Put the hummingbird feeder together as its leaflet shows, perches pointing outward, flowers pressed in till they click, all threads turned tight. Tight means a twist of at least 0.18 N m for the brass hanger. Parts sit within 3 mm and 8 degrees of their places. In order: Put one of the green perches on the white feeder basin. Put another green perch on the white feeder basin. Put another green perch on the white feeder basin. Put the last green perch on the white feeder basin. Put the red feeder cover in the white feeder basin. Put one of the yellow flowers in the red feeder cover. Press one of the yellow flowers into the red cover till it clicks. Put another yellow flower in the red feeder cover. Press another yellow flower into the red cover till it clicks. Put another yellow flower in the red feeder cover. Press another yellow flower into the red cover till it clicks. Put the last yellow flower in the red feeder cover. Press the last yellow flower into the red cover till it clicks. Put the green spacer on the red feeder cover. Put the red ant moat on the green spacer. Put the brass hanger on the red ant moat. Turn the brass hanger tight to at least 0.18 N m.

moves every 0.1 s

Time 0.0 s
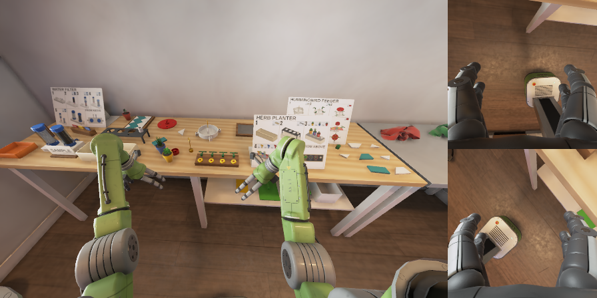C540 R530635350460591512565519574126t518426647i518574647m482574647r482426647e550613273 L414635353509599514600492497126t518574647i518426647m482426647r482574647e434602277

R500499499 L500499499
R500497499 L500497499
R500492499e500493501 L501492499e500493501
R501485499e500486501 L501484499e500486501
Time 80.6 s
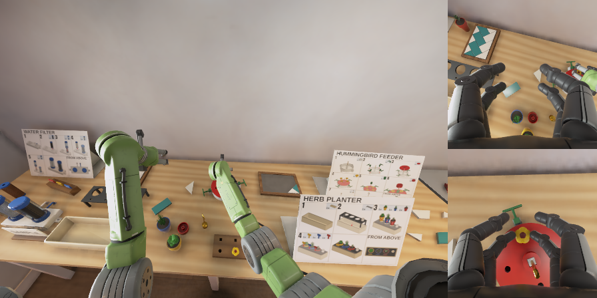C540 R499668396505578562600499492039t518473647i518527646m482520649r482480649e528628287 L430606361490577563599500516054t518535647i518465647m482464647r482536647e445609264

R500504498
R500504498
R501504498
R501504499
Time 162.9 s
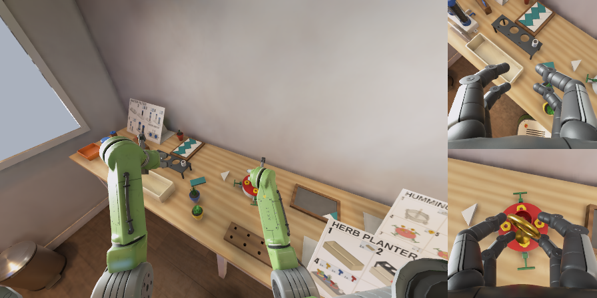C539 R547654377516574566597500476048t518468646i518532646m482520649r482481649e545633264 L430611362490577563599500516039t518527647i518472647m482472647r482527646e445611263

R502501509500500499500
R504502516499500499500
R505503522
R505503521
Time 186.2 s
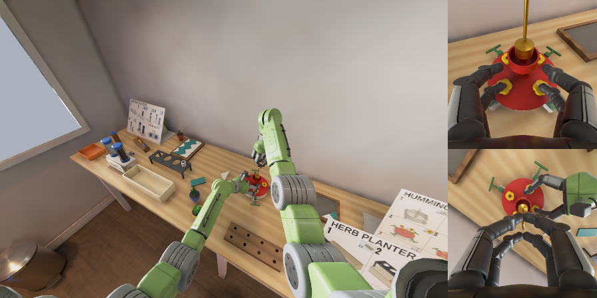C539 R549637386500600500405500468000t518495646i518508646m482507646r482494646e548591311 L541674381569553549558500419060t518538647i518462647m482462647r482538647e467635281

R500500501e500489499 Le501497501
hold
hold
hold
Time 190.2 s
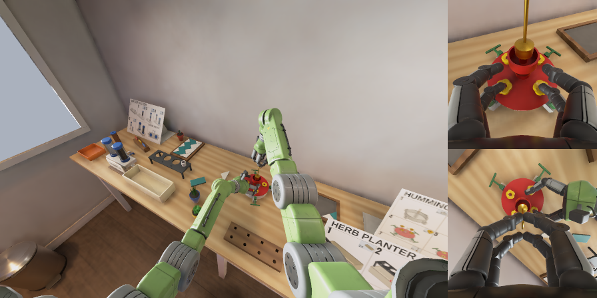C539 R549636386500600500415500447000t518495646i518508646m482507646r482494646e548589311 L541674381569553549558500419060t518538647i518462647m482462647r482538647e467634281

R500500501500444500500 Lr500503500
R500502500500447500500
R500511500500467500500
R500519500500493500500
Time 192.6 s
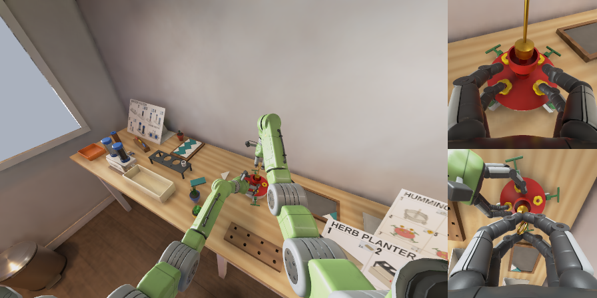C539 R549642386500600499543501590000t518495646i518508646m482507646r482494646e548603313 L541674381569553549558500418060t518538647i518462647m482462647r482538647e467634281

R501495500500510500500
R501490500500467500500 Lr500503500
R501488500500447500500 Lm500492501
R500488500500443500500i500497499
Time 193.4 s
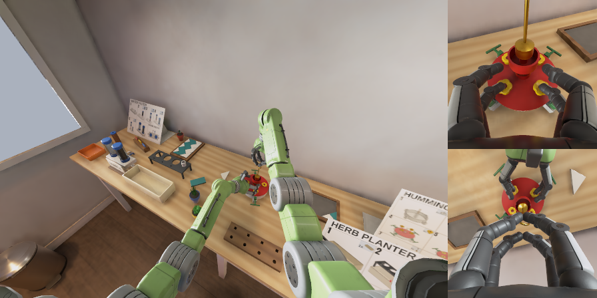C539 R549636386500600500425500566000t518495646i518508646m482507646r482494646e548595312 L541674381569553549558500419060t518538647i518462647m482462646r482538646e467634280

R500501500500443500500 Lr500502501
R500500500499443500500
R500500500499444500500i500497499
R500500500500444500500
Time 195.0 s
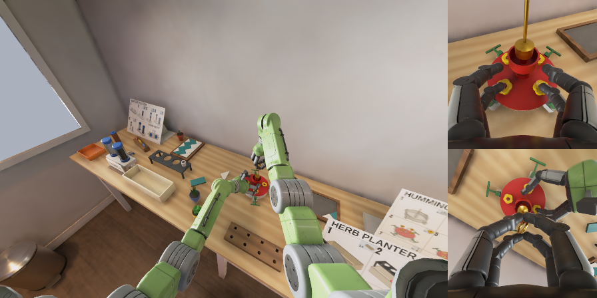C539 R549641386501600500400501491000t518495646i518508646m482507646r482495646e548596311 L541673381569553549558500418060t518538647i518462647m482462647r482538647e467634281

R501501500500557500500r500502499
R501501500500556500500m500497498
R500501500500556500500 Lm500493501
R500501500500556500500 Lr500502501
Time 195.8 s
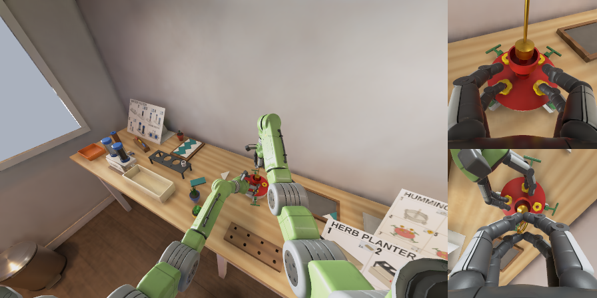C539 R549642386500600500504500600000t518495646i518508646m482507646r482494645e548603313 L541674381569553549558500419060t518538647i518462647m482462646r482538646e467635280

R501500500500556500500e500502501 Le500501500
R501501501500553500500
R501500501500533500500
R500500500500512500500
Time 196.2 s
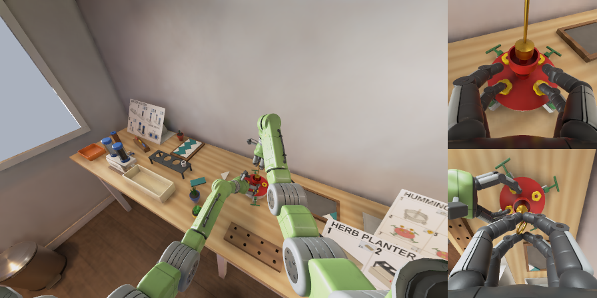C539 R549642386500600499560500580000t518495646i518507646m482507645r482494646e548604314 L541674381569553549558500419060t518538647i518462647m482462646r482538646e467634280

hold
hold
R501495500501476500500
R501490500501452500500t500499499i500500499m500500499r500499499
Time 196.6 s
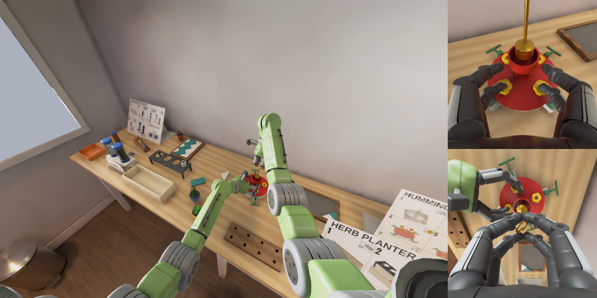C539 R549641386500600500540499592000t518495646i518508646m482507645r482494646e548603313 L541674381569553549558500419060t518538647i518462647m482462646r482538646e467634280

R500487499500444500500t500494500i500504500m500506501r500493501
R500487499499444500500t500491500i500507500m500510501r500489501
R500490500499443500500 Lm500493501
R500492501500443500500m500505501r500495501
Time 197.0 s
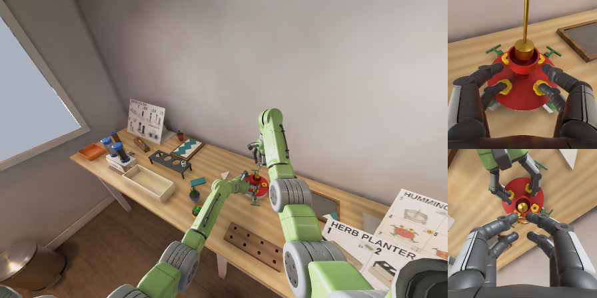C539 R549636386500600500457500590012t518486646i518514646m482516646r482484646e548597312 L541674381569553549558500419060t518538647i518462647m482462646r482538646e467634281

R500496501500444500500m500501500r500499500
R501499502500445499500m500499500r500501500
R501500502500444499500t500501500m500498500
R499500503499444500500i500499500r500502500
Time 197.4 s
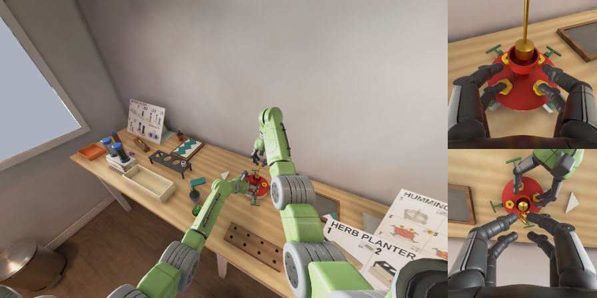C539 R549635387500600500404500529013t518486646i518515646m482515647r482484646e548592312 L541674381569553549558500419060t518538647i518462647m482462647r482538646e467634281

R498500503499444500500e499484500 Le500502500
R498500502500444500500m500499500e499490500
R497500501500444500500
R497500500500444500500m500499500r500501500e498500500
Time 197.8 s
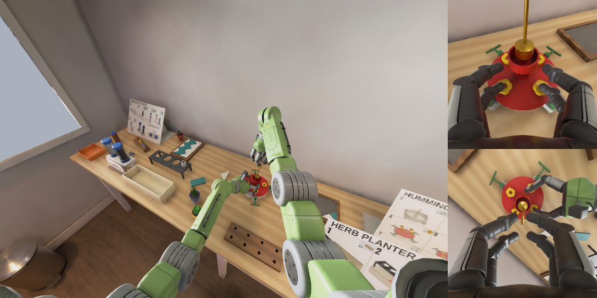C539 R548635387500600500415500448011t518486646i518514646m482514647r482486647e548587312 L541674381569553549558500419060t518538647i518462647m482462647r482538646e467635280

R496500499500444500500e498504500
R496501498500444500500e498503499
R497500498500444500500e498500498
R497501496500444499500e498503497
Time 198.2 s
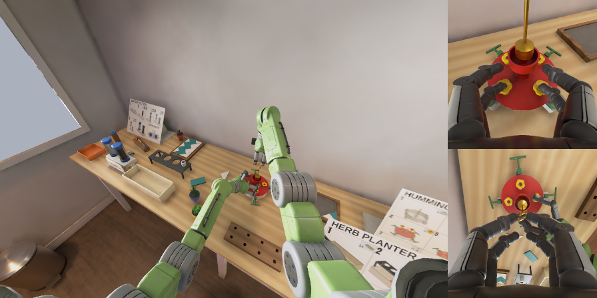C539 R546635386500600500483500401011t518486646i518514646m482514647r482486646e547587311 L541673381569553549558500419060t518538647i518462647m482462647r482538646e467635280

R498500495500444499500e499503496
R500500495500445500500e500501496
R501500494499444500500e501502495
R502501494499444500500e501503495 Lr500501502
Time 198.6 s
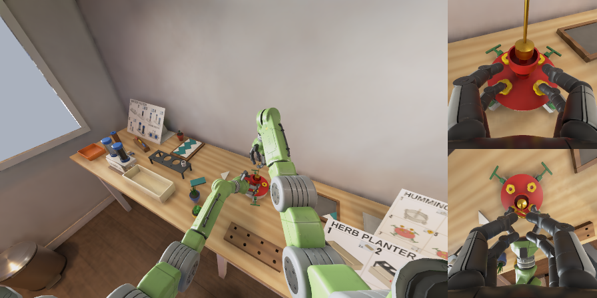C539 R546635384500600500562500421011t518486646i518514646m482514647r482486646e547589309 L541674381569553549558500419060t518538647i518462647m482462647r482538646e467635280

R504501494500444500500
R506500495500444500500e503501495
R507500496499444500500e503503498 Lr500502501
R507501498499448500500e503499499 Lm500494501
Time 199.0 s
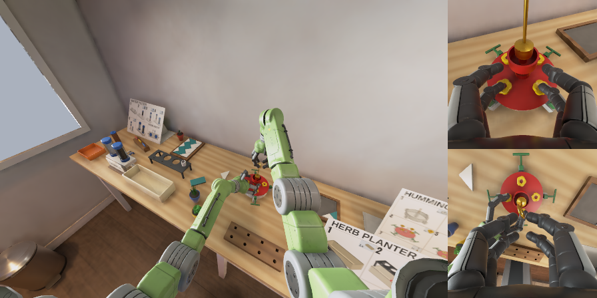C539 R549634382500600500600500493011t518486646i518514646m482514647r482486646e548589307 L541673381569553549558500418060t518538647i518462647m482461647r482537647e467635281

R505500499500467500500
hold
hold
hold
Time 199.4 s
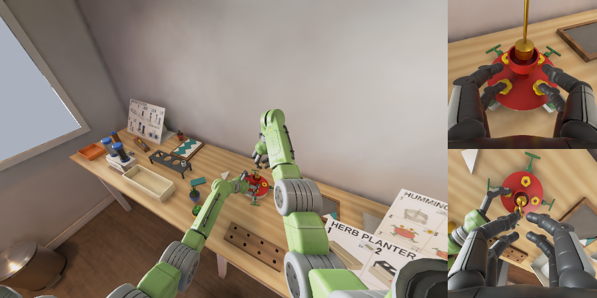C539 R550635382500600501599500512011t518486646i518514646m482514647r482486646e548589306 L541674381569553549558500419060t518538647i518462647m482462647r482538647e467635281

R499507501499500500500
R498513501 Lr500502500
R499517501
R500518501
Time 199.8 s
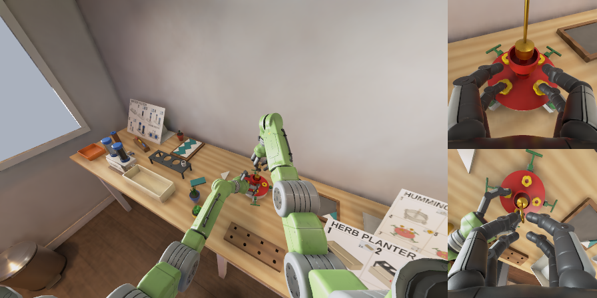C539 R549640382500600499599500513011t518486646i518514646m482514647r482486646e548591306 L541674381569553549558500419060t518538647i518462647m482462647r482538647e467635281

R500512500
hold
Lm500494500
hold
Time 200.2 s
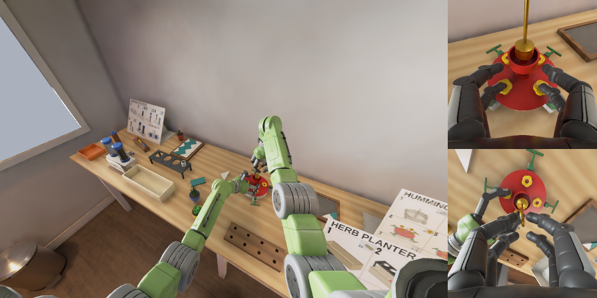C539 R549642382500600500599500513011t518486646i518514646m482514647r482486646e548593306 L541674381569553550558500419060t518538647i518462647m482462647r482538646e467635280

R500500501500502500500t500502500i500498500m500497500r500503500
R499500501500509500500t500504500i500496500m500496500r500504500
R498499500500519500500
R495499500501534500500t500506498i500491496m500490496r500510496 Lm500494501
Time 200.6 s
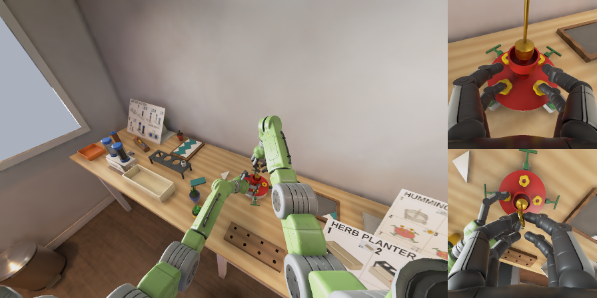C539 R548642382500600500600500491004t518490646i518510646m482510647r482490646e548594306 L541674381569553549558500419060t518538647i518462647m482462646r482538646e466635280

R493500502500548500500t500501500i500499500m500499500r500501500
R492501503500555500500t500504498i500493497m500492497r500508497
R493500505500556500500t500510496i500486494m500485493r500515493
R495500507500556500500t500509496i500488495m500487494r500513494
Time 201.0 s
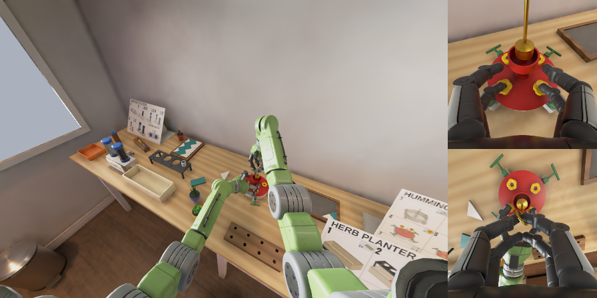C539 R545642383500600500562500422000t518493645i518505644m482506645r482495645e547598308 L541674381569553549558500419060t518538647i518462647m482462646r482538646e467635281

R496500508500556500500t500507497i500491496m500489495r500510495
R498500508500556500500t500505498i500494497m500492496r500508496
R499500508501556500500t501504498i500495498m500494497r500506497 Lr500501501
R501500509501556500500t501503499i500497499m500495498r500505498
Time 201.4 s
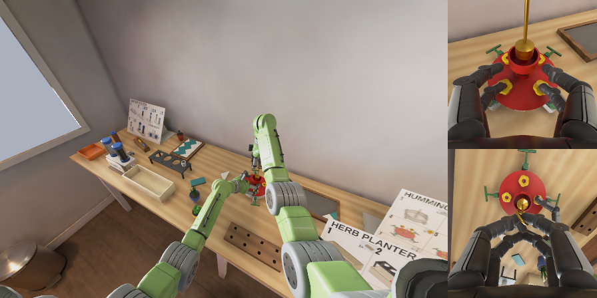C539 R544642387500600500483500401000t518493645i518505644m482506645r482494645e546601312 L541674381569553549558500419060t518538647i518462647m482462646r482538646e467635280

R503500508500556500500t501502499i500498499m500496498r500504498
R505500507500556500500m500496499r500503499
R506500506500556500500t500502500i500498500m500497499
R507500505500556500500r500503499
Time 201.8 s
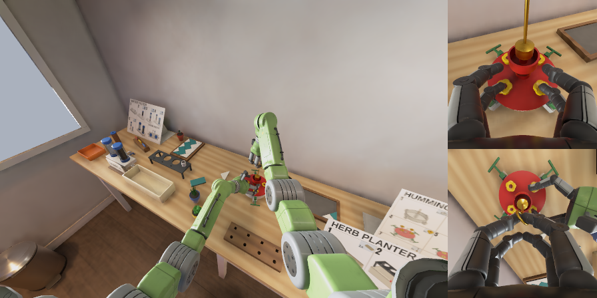C539 R546642390500600500415500447000t518492646i518506645m482507645r482494645e547602316 L541674381569553549558500419060t518538647i518462647m482462647r482538646e467635280

R508500504501557500500i500498500
R508500502501556500500t500501499i500499499m500498499r500502499 Lr500501502
R508500500500556500500t500501500i500500499m500499500r500501500
R508500499500556500500t501500500i500501500m500500501r500500501
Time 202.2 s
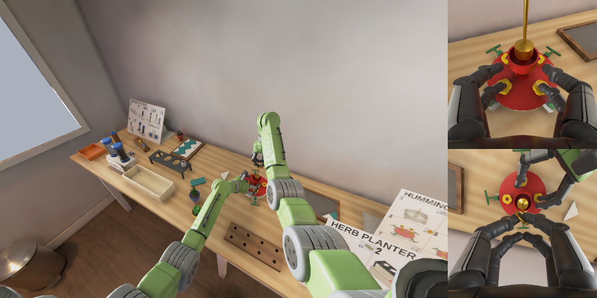C539 R550642390500600500404500528000t518492646i518507645m482507646r482493646e548603317 L541674381569553549558500419060t518538647i518462647m482461647r482538647e466635281

R508500497500556500500t501500500
R507500495500556500500i500501501m500501500r500499500 Lr500502501
R506500495500552500500
R504500497500533500500t501500500i500501501e502501497 Le500502500
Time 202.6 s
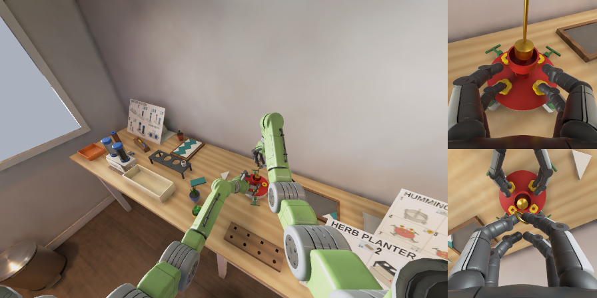C539 R552642388500600500451500587000t517491646i518506646m482508646r482492646e550606317 L541674381569553549558500418060t518538647i518462647m482461647r482537647e467635281

Re501499499
R501501500500502500500 Lr500502500
Lm500495500
R501501501500501500500i500502501 Lr500502500
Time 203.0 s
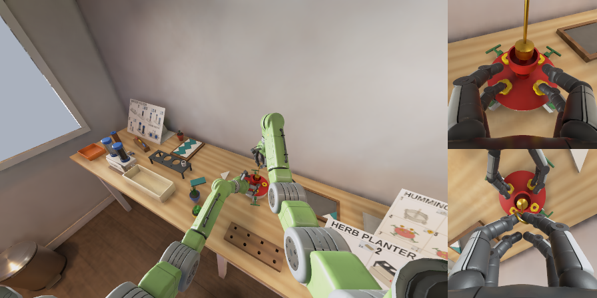C539 R553642388500600500455500589000t517490647i518506646m482508646r482492646e550606316 L541674381569553549558500419060t518538647i518462647m482462647r482538647e467635281

R502501500500507500500
R503501498500513500500e501498497 Le500502499
R503501498500516500500
R503502498500516500500 Lm500495501r500502501
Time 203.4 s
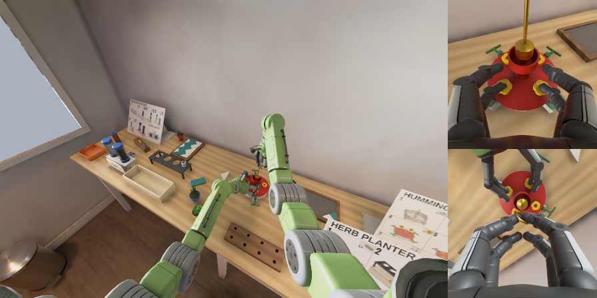C539 R553643387499600500472500596000t517490647i518506646m482508646r482492646e550606315 L542674381569553549558500419060t518538647i518462647m482462646r482538646e467636281

R502502499500510499500
R502501500500504499500
hold
hold
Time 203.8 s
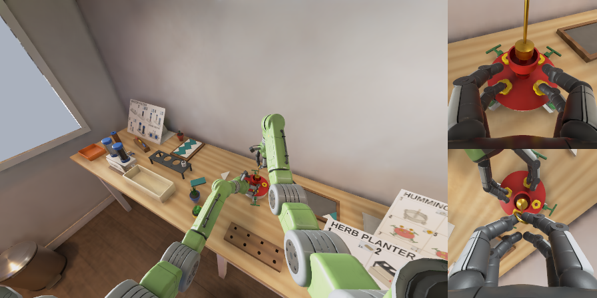C539 R553643387500600500478500597000t517490647i518506646m482508646r482492646e550607315 L542674381569553549558500419060t518538647i518462647m482462647r482538646e467636281

R502502502499484500500t501499500i500505501m500503501r500497501
R501502504499467500500t501490500i500513501m500511501r500489501
R499502505500460500500t501481501i500522502m500520501r500480501
R497501506500459500500t501480500i500524501m500521500r500479500
